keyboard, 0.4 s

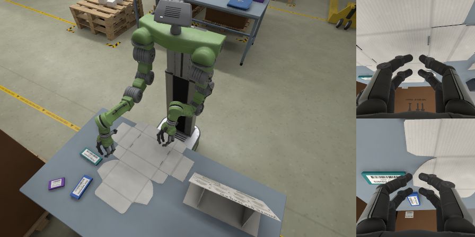R -413 1070 521, -16 95 -26, 86 0 -51, 12, tips 18 -14 147, 18 14 147, -18 14 147, -18 -14 147. L -65 1061 592, -29 88 -38, 79 0 -62, 12, tips 18 14 146, 18 -14 147, -18 -14 146, -18 13 146. Base. Camera 1959, 2 80 59, 100 -2 0

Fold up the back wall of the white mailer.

L> a11 f2 s36 i1 q1 l1
